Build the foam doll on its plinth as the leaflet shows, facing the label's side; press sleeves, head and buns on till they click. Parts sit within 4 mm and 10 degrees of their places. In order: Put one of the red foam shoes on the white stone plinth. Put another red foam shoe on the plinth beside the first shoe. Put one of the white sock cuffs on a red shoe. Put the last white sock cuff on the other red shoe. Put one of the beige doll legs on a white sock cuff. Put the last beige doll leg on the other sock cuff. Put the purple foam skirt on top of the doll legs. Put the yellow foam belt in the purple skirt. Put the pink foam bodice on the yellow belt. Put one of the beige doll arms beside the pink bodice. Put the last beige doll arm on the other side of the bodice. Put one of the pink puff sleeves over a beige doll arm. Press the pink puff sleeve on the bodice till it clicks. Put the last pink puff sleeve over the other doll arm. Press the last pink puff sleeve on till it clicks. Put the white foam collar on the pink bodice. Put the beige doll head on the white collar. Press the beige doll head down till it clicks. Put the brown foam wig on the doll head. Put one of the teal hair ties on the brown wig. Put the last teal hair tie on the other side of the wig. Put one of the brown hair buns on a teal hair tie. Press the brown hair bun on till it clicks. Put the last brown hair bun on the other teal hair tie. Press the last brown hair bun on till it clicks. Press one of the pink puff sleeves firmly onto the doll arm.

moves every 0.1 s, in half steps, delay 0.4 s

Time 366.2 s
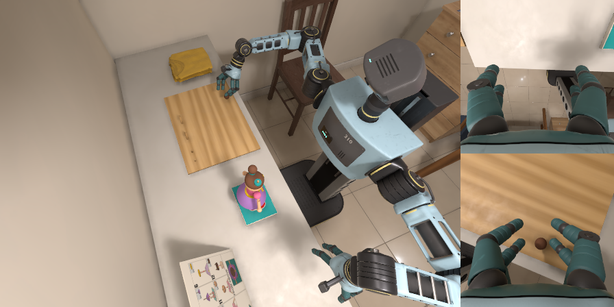C563 R489719450459582459430501572041t519471631i519529631m481529631r481471631e588671482 L574684246500600500460500592112t519566631i519434631m481434631r481566631e643660238

hold
hold
hold
R504498498
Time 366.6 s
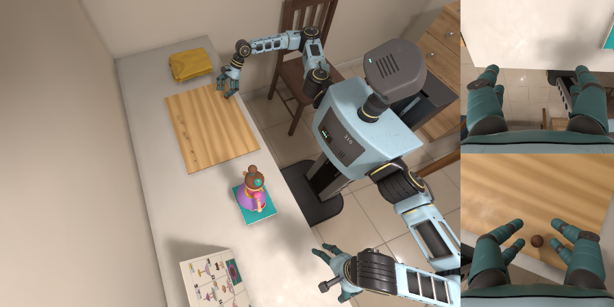C563 R489720451459582460430500572041t519471631i519529631m481529631r481471631e588671482 L574684246500600500460500592112t519566631i519434631m481434631r481566631e643660238

hold
hold
R502498498
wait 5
R502510500500502500500
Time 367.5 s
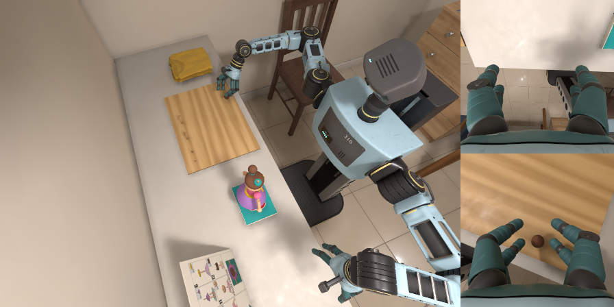C563 R490720450459582460430500572041t519471631i519529631m481529631r481471631e588671482 L574684246500600500460500592112t519566631i519434631m481434631r481566631e643660238

R502522502
R502532502
R500534502
R502532500
R502526500
R502518500
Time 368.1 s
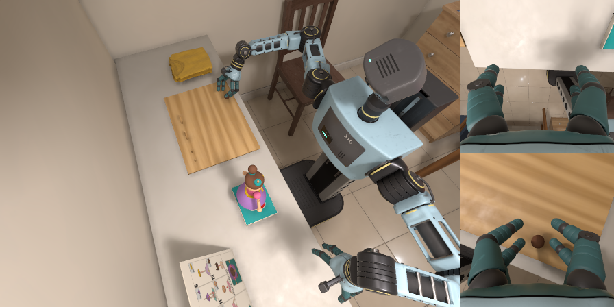C563 R489722450459582460431500572041t519471631i519529631m481529631r481471631e588671482 L574684246500600500460500592112t519566631i519434631m481434631r481566631e643660238

hold
hold
Rt500506500i500494500m500494500r500506500
Rt500502500i500497500m500497500r500503500
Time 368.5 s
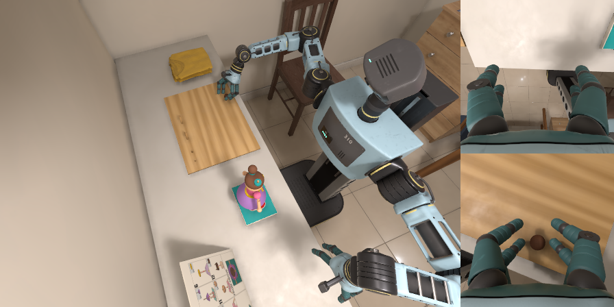C563 R489727450459582460431500572041t519471631i519529631m481529631r481471631e587671482 L574684246500600500460500592112t519566631i519434631m481434631r481566631e643660238

Rt500509498i500486497m500487497r500513497
Rt500505500i500495500m500495500r500505500
Ri500495500
Rt500503501i500498501m500503501r500497501
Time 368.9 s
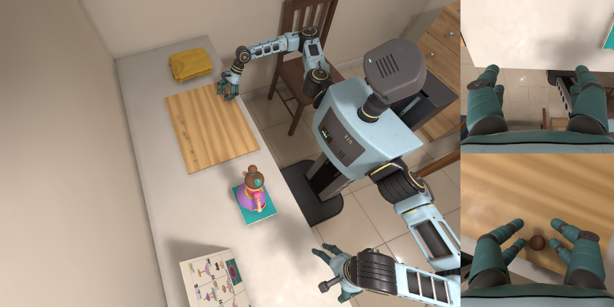C563 R489728450459582460431500572035t519475631i519526631m481526631r481474631e587671482 L574684246500600500460500592112t519566631i519434631m481434631r481566631e643660238

Rt500504499i500493498m500494498r500507498
Rt500513496i500480493m500480493r500521493
Rt500519492i500471486m500469486r500531486
Rt500517493i500475487m500470486r500530486
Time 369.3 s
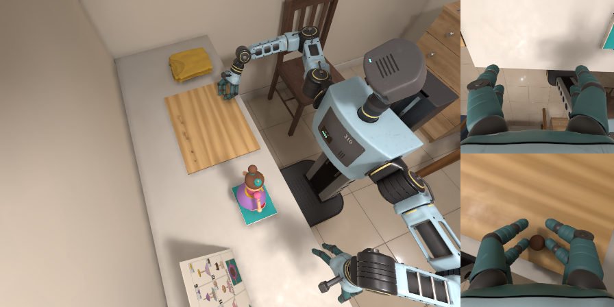C563 R489728450459582460431500572022t519480631i519519631m481522631r481478631e587671482 L574684246500600500460500592112t519566631i519434631m481434631r481566631e643660238

Rt500491503i500514505m500499501r500500501
Rt500490504
Rm500501502r500498502
hold
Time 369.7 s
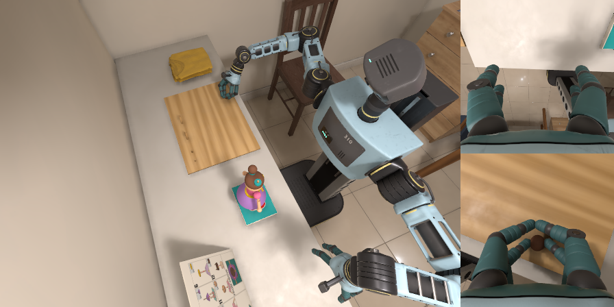C563 R489728450459582460431500572000t519492627i519502625m481517630r481483630e587671482 L574684246500600500460500592112t519566631i519434631m481434631r481566631e643660238

hold
hold
R502480500
R502458498e508502500
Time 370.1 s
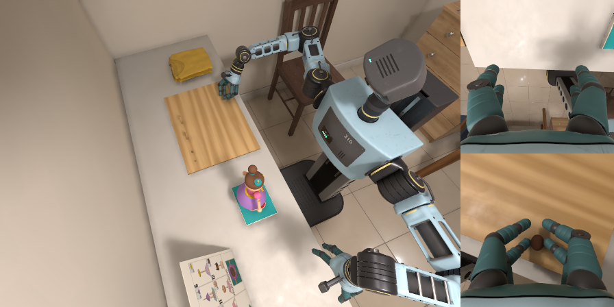C563 R489727450459582460431500572019t519482631i519517630m481519632r481481632e587671482 L574684246500600500460500592112t519566631i519434631m481434631r481566631e643660238

R502424488500498502500m500498499r500502499e506500500
R505402472500494502500
R510394444500486500500
R514400416500478500500m500497499
R517410392500472500500r500503499e460498499
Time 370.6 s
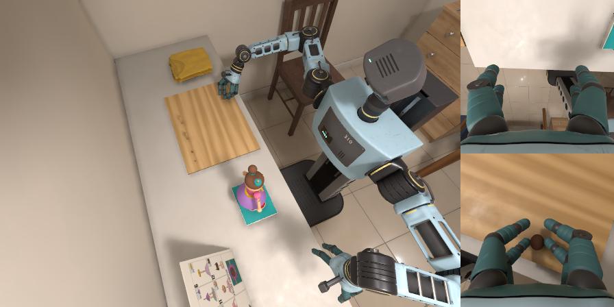C563 R489724450459582460431500572020t519482631i519518631m481519632r481480632e588671482 L574684246500600500460500592112t519566631i519434631m481434631r481566631e643660238

R519418381500470500500m500497499e452500501
R520422377500470500500e440500498
R522424375498468500500
R522424373498468500500r500504499
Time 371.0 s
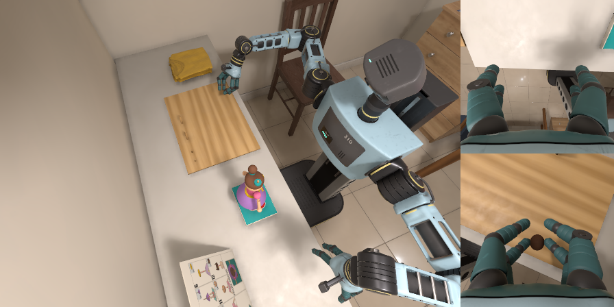C563 R491708441461582458426500567020t519482631i519518631m481519632r481481632e585670482 L574684246500600500460500592112t519566631i519434631m481434631r481566631e643660238

R522426373498468500500m500496499
R522426373498468500500
R522426375498468500500m500496498
R522424375498468500500
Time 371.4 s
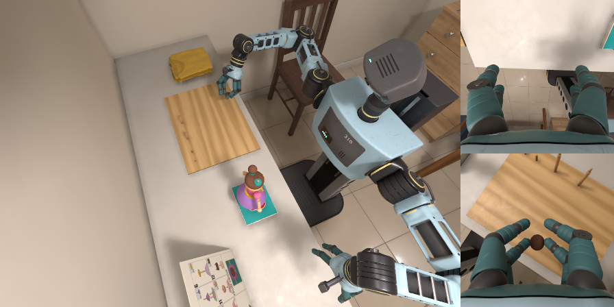C563 R494696421469582452416500554020t519482631i519518631m481519632r481481631e575670482 L574684246500600500460500592112t519566631i519434631m481434631r481566631e643660238

R522424375498468500500r500504498
R522424375498470500500r500505498
R522426373498470500500m500496499
R522426373498470500500m500495499e396464415
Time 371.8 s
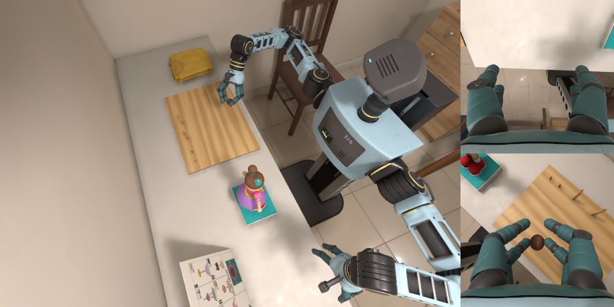C563 R497684401478582448408500538020t519482631i519518631m481519631r481481631e558667477 L574684246500600500460500592112t519566631i519434631m481434631r481566631e643660238

R524426373498468500500
R524424375500468502500
R524424375500468502500
R522426375498470502500r500505499
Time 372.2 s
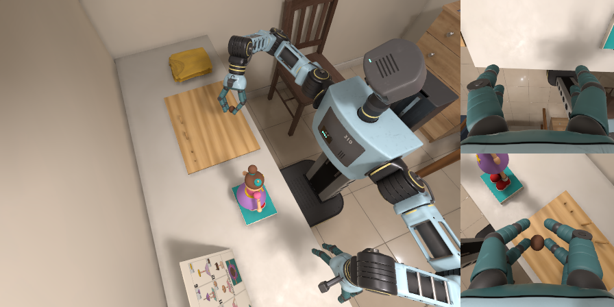C563 R500671378489582444402500520020t519482631i519518631m481519631r481482631e540664466 L574684246500600500460500592112t519566631i519434631m481434631r481566631e643660238

R522426375498470500500m500495499
R524428375498470500500e460446375
R526430375498472502500
R530438371498476502500m500494499
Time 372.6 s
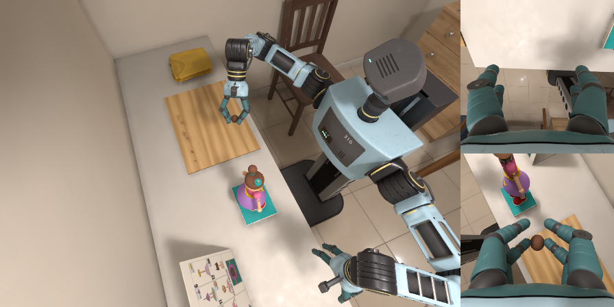C563 R503659358499583444400500503020t519482631i519518631m481519631r481482631e527656448 L574684246500600500460500592112t519566631i519434631m481434631r481566631e644660238

R536448369498480502500
R542462367498484502500
R546474365
R550484365496494502500
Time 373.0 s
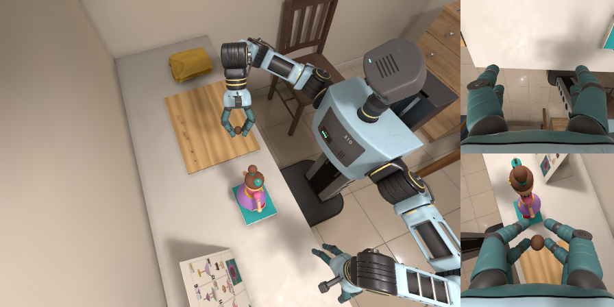C563 R506649340507583444401501488020t519482631i519518631m481519631r481482631e521647428 L574684246500600500460500592112t519566631i519434631m481434631r481566631e644660238

R554492367
R554502373m500495498
R549512383
R536524415498502500500
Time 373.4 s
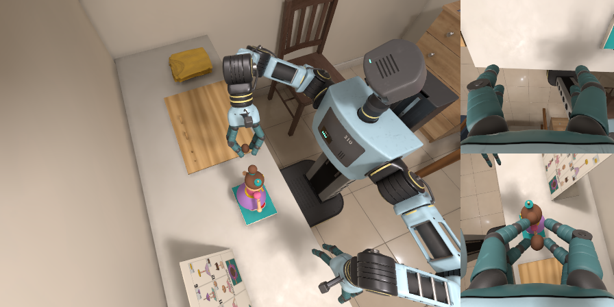C563 R514643316512583445402500479020t519482631i519518631m481518632r481482631e522641407 L574684246500600500460500592112t519566631i519434631m481434631r481566631e644660238

R521530449r500506499
R509526478
hold
hold
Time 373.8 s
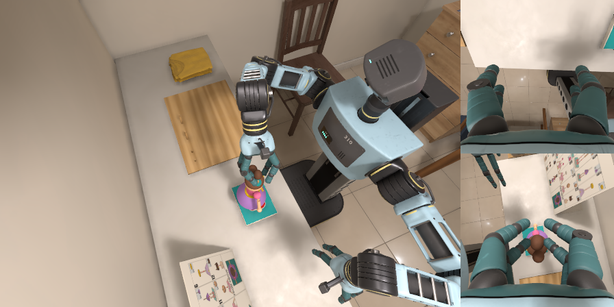C563 R521643298512583445402500478020t519482631i519518631m481518631r481482631e527639391 L574684246500600500460500592112t519566631i519434631m481434631r481566631e644660238

hold
Rm500494498
hold
Rr500505498
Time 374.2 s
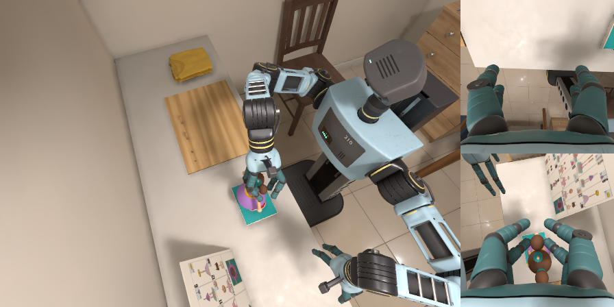C563 R523647294512582444402500479020t519482631i519518631m481518631r481482632e527640390 L574684246500600500460500592112t519566631i519434631m481434631r481566631e644660238

R500500506
R500500508
hold
hold
hold
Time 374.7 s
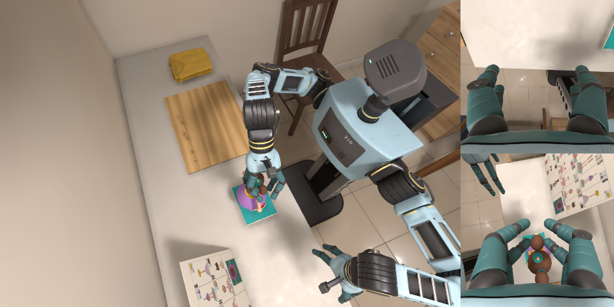C563 R523647294512582444402500479020t519482631i519518631m481518631r481482631e527640390 L574684246500600500460500592112t519566631i519434631m481434631r481566631e644660238

hold
hold
hold
hold
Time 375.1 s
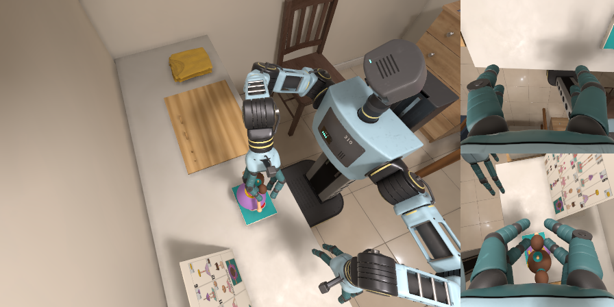C563 R523647294512582444402500479020t519482631i519518631m481518631r481482631e527640391 L574684246500600500460500592112t519566631i519434631m481434631r481566631e644660238

R497502522
R493504540e485502538
R491506552
R491508552m500495498
R495512538
R497514522
R500518508
R500522504r500506498
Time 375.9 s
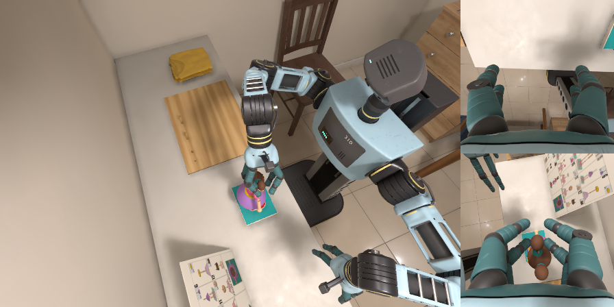C563 R522648299512582444402500479020t519482631i519518631m481518631r481482631e524641397 L574684246500600500460500592112t519566631i519434631m481434631r481566631e644660238

R502520504m500493498
R502516504
R502510504
Rm500492498
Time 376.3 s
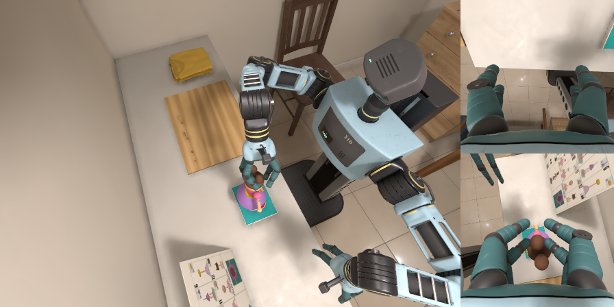C563 R521651302512582444402500479020t519482631i519518631m481519631r481481631e523643400 L574684246500600500460500592112t519566631i519434631m481434631r481566631e644660238

Rr500508497
hold
Rm500491498
hold
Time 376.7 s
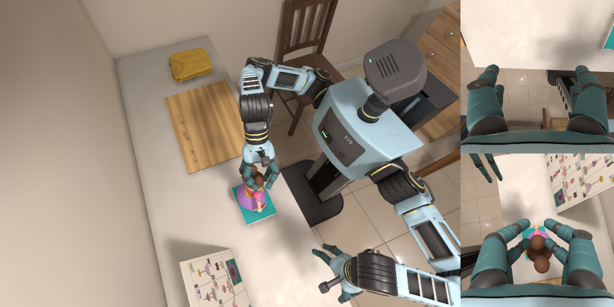C563 R521653303512582444402500479020t519482631i519518631m481519631r481481631e522644401 L574684246500600500460500592112t519566631i519434631m481434631r481566631e644660238

Rr500508498
Rr500509498
Rm500490497
Rt500492500i500508500m500498498r500501498
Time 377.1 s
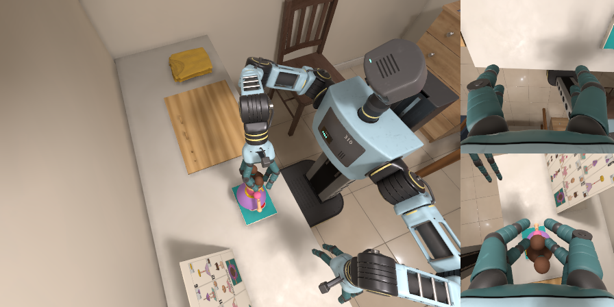C563 R521653303512582444402500479020t519482631i519518631m481520631r481481631e522644401 L574684246500600500460500592112t519566631i519434631m481434631r481566631e644660238

Rt500491500i500509500m500501498r500499498
Rm500502498r500497498
Rm500503499r500497499
Rm500504499r500496500
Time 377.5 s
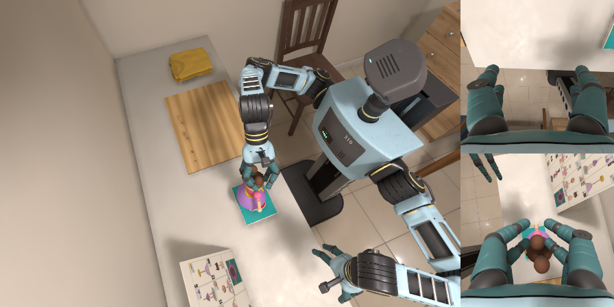C563 R521653303512582444402500479022t519481631i519519631m481519631r481480631e522644401 L574684246500600500460500592112t519566631i519434631m481434631r481566631e644660238

Rm500505501r500496501
R500496504m500505501r500496501
R500484504r500497501
R502472502t500501500m500501501r500499501
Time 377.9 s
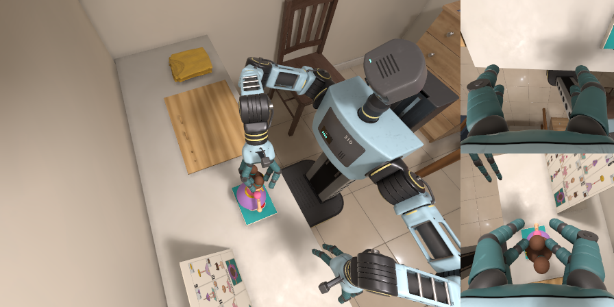C563 R521654303512582444402500479037t519473631i519527631m481522630r481477630e522644401 L574684246500600500460500592112t519566631i519434631m481434631r481566631e644660238

R502464502t500509498i500487497m500487497r500513497
R504466502t500503500i500497500m500497500r500503500
Rt500512497i500482495m500482495r500518495
R502488504t500498501i500503502m500504502r500496502
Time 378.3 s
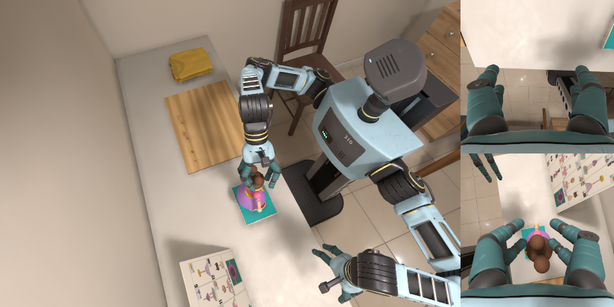C563 R521652303512582444402500479038t519473631i519527631m481526631r481474631e522643400 L574684246500600500460500592112t519566631i519434631m481434631r481566631e644660238

hold
Rt500501501i500500502m500500502r500500502
Ri500497501m500497501r500503501
Rt500505500
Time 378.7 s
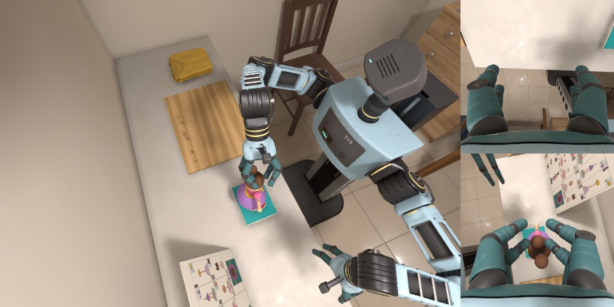C563 R521648303512582444402500479017t519482629i519515629m481515629r481485629e524641399 L574684246500600500460500592112t519566631i519434631m481434631r481566631e644660238

Rt500504500i500495500m500495500r500505500
Rt500504501i500495500m500495500r500505500
Rt500504500i500495500m500495500r500505500
Rt500505500i500496500m500496500r500504500
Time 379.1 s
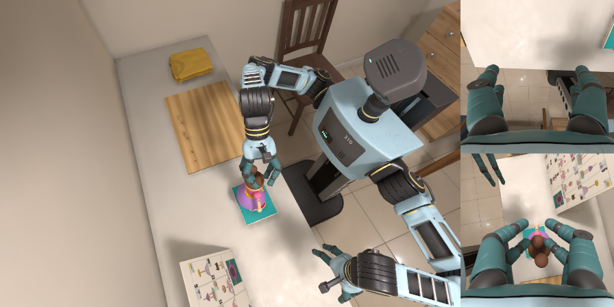C563 R521648303512582444402500479018t519482631i519517631m481517631r481483631e524641399 L574684246500600500460500592112t519566631i519434631m481434631r481566631e644660238

Rt500504499i500494498m500494498r500506498
Rt500513495i500481491m500481491r500520491
Rt500505498i500492497m500492497r500508497
Rt500510495i500484492m500484492r500516492
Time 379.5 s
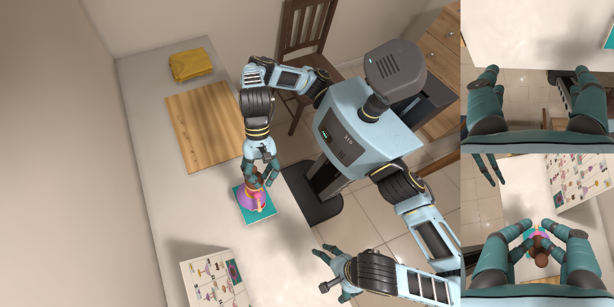C563 R521648303512582444402500479010t519486631i519512631m481512631r481488631e524641399 L574684246500600500460500592112t519566631i519434631m481434631r481566631e644660238

R502504504t500497502i500505503m500504502r500496502
R502510502
R500514502i500506503m500505502r500495502
R500516504i500504501
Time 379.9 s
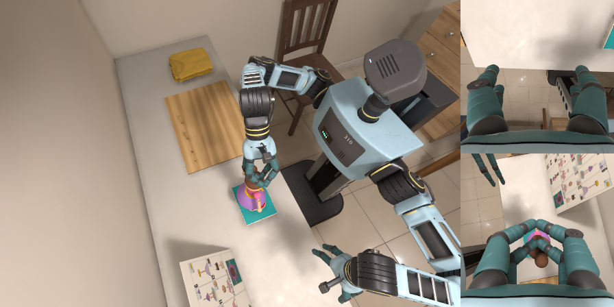C563 R521648303512582444402500479000t519493629i519505628m481506629r481494629e524641399 L574684246500600500460500592112t519566631i519434631m481434631r481566631e644660238

R500516504i500502500m500501500r500499500
R502516504
R502518502
R500522502m500499500r500501500
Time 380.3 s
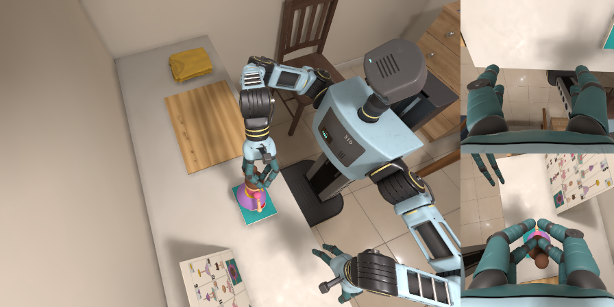C563 R521649302512582444402500479003t519490631i519509631m481510631r481491631e523642400 L574684246500600500460500592112t519566631i519434631m481434631r481566631e644660238

Rr500502500
R498514502500500500500m500498500
R498504502m500497500r500503500
R498494502r500504499
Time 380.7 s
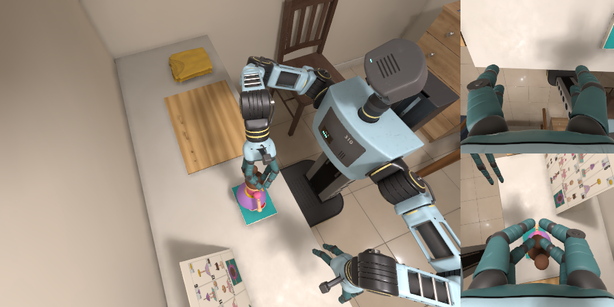C563 R521651303512582444402500479004t519490631i519510631m481512631r481488631e522643400 L574684246500600500460500592112t519566631i519434631m481434631r481566631e644660238

R498482502
R500474502m500496500r500505499
R502474502
Rm500499500r500501500
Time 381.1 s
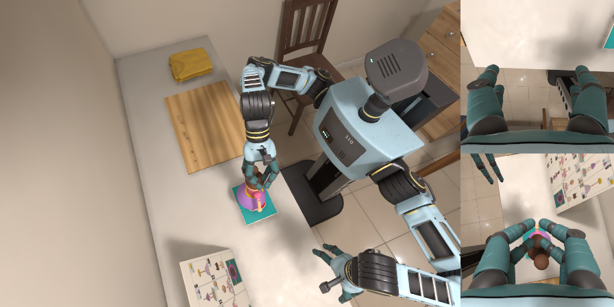C563 R521651303512582444402500479004t519490631i519510631m481512631r481488632e522643400 L574684246500600500460500592112t519566631i519434631m481434631r481566631e644660238

Rm500501500r500499500
Rm500502500r500498500
hold
hold
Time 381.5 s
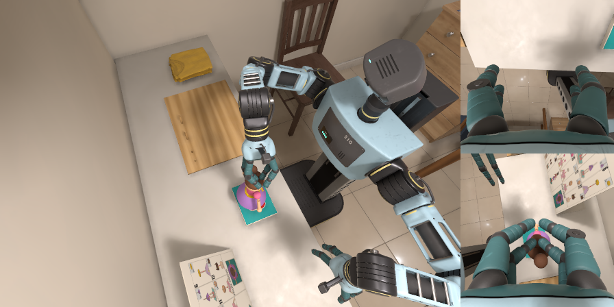C563 R521648303512582444402500479004t519490631i519510631m481508631r481492631e524641399 L574684246500600500460500592112t519566631i519434631m481434631r481566631e644660238

R504496504t500499500i500501500m500502500r500498500
R504480506
R510466516t500494500i500506500m500506500r500494500
R525464545t500487500i500513500m500513500r500487500
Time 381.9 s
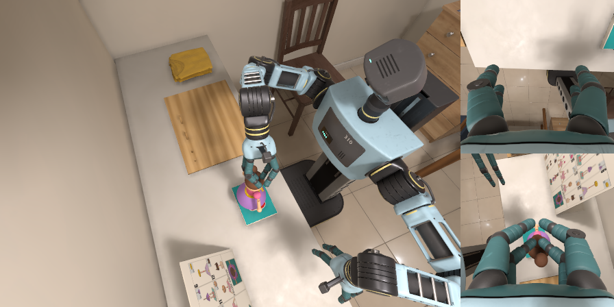C563 R521647302512582444402500479004t519490631i519510631m481510631r481490631e524641399 L574684246500600500460500592112t519566631i519434631m481434631r481566631e644660238

R542476577498502500500t500495500i500505500m500505500r500494500
R553492604496512500500t500487500i500514500m500514500r500486500
R557506614492522500500t500496500i500505500m500505500r500495500
R549516601490532498500t500484500i500516500m500516500r500484500e497512620
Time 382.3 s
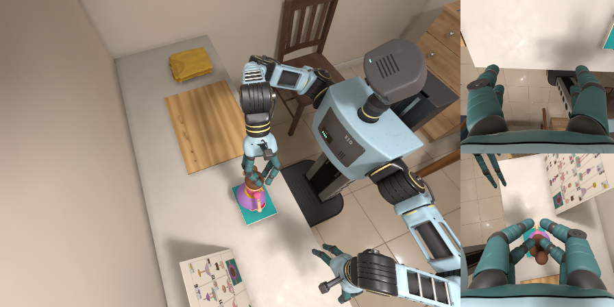C563 R522644304512582444402500479015t519484631i519515631m481515631r481485631e524639400 L574684246500600500460500592112t519566631i519434631m481434631r481566631e644660238

R540522581486540498500t500496500i500505500m500504500r500496500
R530524563486544498500t500486500i500514500m500514500r500486500
R527524553484546500500t500496500i500505500m500505500r500495500
R525524551484546500500t500489500i500512500m500512500r500488500
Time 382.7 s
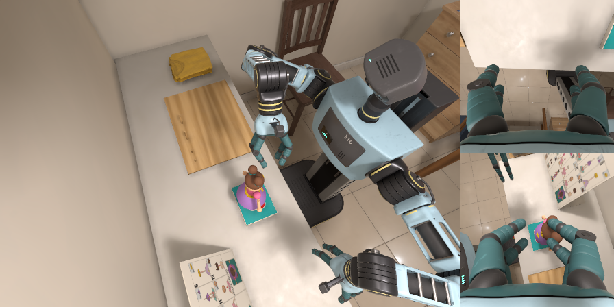C563 R530643320506579440401499489036t519474631i519526631m481526631r481474631e522641417 L574684246500600500460500592112t519566631i519434631m481434631r481566631e644660238

R523522551484546502500t500496500i500505500m500505500r500495500
R523524551484546504500t500492500i500509500m500509500r500491500
R525522549484546504500
R523522547486544506500t500494500i500507500m500507500r500493500
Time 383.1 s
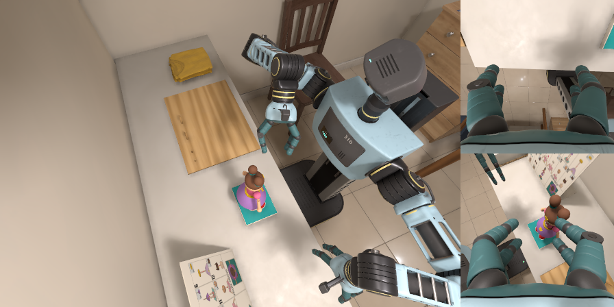C563 R534647329490574433401499514057t519463632i519536631m481536632r481464631e524642431 L574684246500600500460500592112t519566631i519434631m481434631r481566631e644660238

R523520543486542506500t500495500i500505500m500506500r500494500
R519518537490534506500i500504500
R513512526492526504500
R508506516
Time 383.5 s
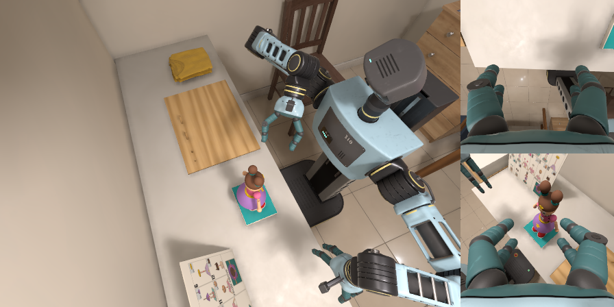C563 R537651337468566432409499542074t519455632i519545631m481545632r481455631e528641440 L574684246500600500460500592112t519566631i519434631m481434631r481566631e644660238

hold
hold
hold
hold
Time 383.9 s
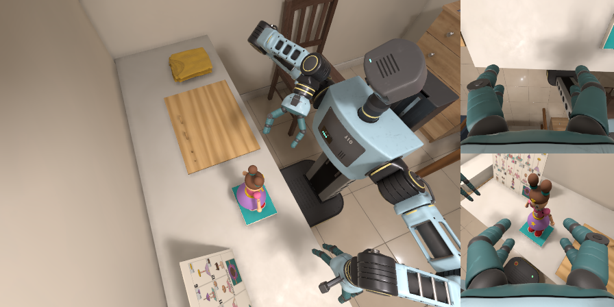C563 R539652341458563434416500553079t519452632i519548631m481548632r481452631e530640443 L574684246500600500460500592112t519566631i519434631m481434631r481566631e644660238

hold
R504500502
hold
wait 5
R484506502
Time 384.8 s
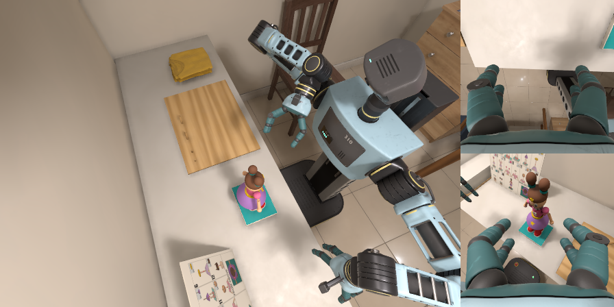C563 R539653341458563435416500554080t519452632i519548631m481548632r481452631e530640443 L574684246500600500460500592112t519566631i519434631m481434631r481566631e644660238

R460514499
R426526500e495536524
R396536499t500498500m500502500e495548530
R378544497500494500500t500502500i500495500m500496500r500506500e495556532
R374548494500486500500i500496500m500497500r500504500
R398542493500474500500
R430536492500462502500t500503500i500496500m500497500r500504500
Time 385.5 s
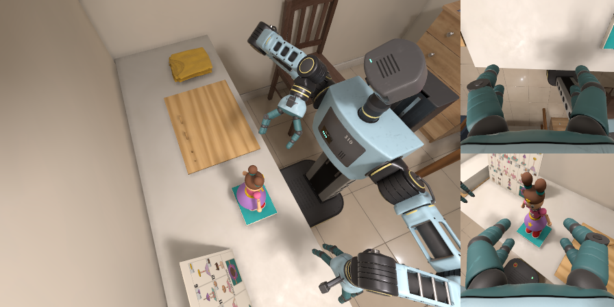C563 R530656341458563435416500554080t519452632i519548631m481548632r481452631e529644446 L574684246500600500460500592112t519566631i519434631m481434631r481566631e644660238

R462528491498454502500t500503500i500496500r500504500
R482522489498452502500t500509500i500496500m500492500r500505500
R490518488498450500500t500503500i500496500m500497500r500505500
R494518488498450500500t500508500i500496500m500492500r500505500
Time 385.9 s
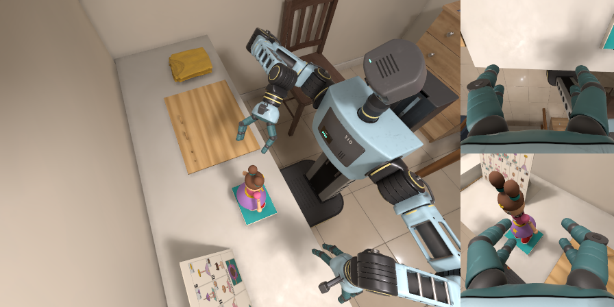C563 R513663339467564430410500543074t519454632i519544631m481546632r481456631e528653449 L574684246500600500460500592112t519566631i519434631m481434631r481566631e644660238

R494518486498448500500t500504500i500496500m500497500r500505500
R496518488498448500500i500495500m500491500r500505500
R496516488498448500500t500505499i500495500m500496499r500505500
R496518486500448500500i500495500m500495499r500505500
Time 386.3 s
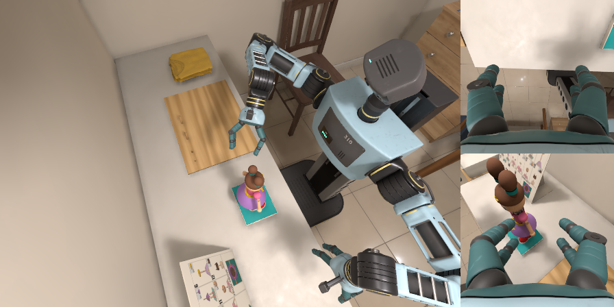C563 R511666337484563424402500521064t519460632i519540631m481541632r481461631e527658450 L574684246500600500460500592112t519566631i519434631m481434631r481566631e644660238

R499524482500450500500t500505500i500495500m500495500r500505500
R503534474500452500500t500505500i500495500m500495500r500505500e475514451
R511554456500464500500t500501500i500498500m500498500r500502500e475518447
R520570441t500505499i500492499m500493499r500508499
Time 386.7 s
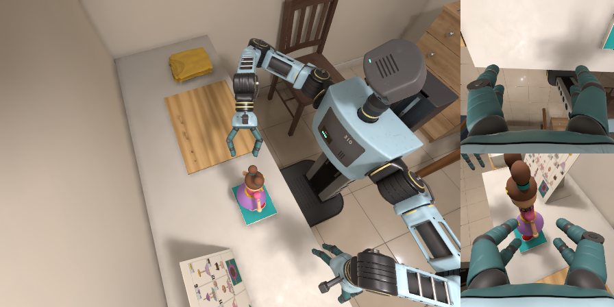C563 R511669335506563423400500492053t519466631i519535631m481534631r481466631e524662446 L574684246500600500460500592112t519566631i519434631m481434631r481566631e644660238

R524568441t500501500i500499500m500499500r500501500
R519552451t500504500i500494499m500494499r500506499
R515530470t500500501i500501500m500501500r500498500
hold
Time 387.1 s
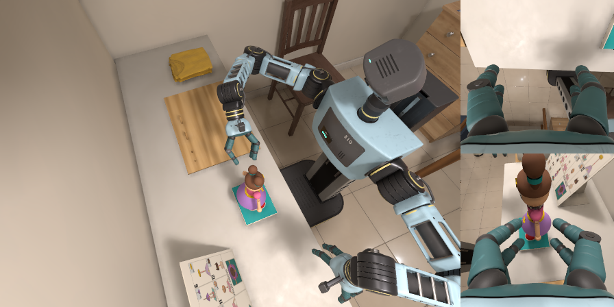C563 R511675330525563427405501468045t519470631i519531632m481530631r481470631e520665438 L574684246500600500460500592112t519566631i519434631m481434631r481566631e644660238

Rt500499500i500501500
Rt500507499i500494500m500494500r500506500
Rt500513499i500488500m500488500r500512500
Rt500512500i500488500
